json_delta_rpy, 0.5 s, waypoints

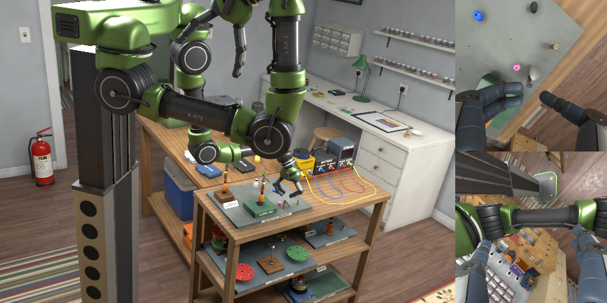R 308 -205 1678, -37 -2 -93, 93 -1 -37, 126, tips 0 -75 145, 12 74 147, -12 74 147. L 485 475 946, 0 -1 -100, 96 -27 0, 23, tips 0 21 129, 12 -19 131, -12 -19 130. Base. Camera 586 -1089 1884, -22 87 -44, 96 28 8

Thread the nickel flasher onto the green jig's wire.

{"right": {"position": {"x": -1.1, "y": -0.9, "z": 0.1}, "rotation": {"roll": -0.1, "pitch": 0.0, "yaw": 0.0}, "thumb": {"thumb_x": 0.0, "thumb_y": 0.5, "thumb_z": 0.2}}, "left": {"position": {"x": 0.2, "y": -0.6, "z": -10.6}, "rotation": {"roll": 0.3, "pitch": -0.3, "yaw": -0.2}, "thumb": {"thumb_x": 0.0, "thumb_y": -0.7, "thumb_z": -0.1}, "index": {"index_x": 0.0, "index_y": -0.5, "index_z": -0.1}, "middle": {"middle_x": 0.0, "middle_y": -0.1, "middle_z": -0.1}}, "base": {"forward": 0.0, "left": -0.1, "turn_left": 0.0}}
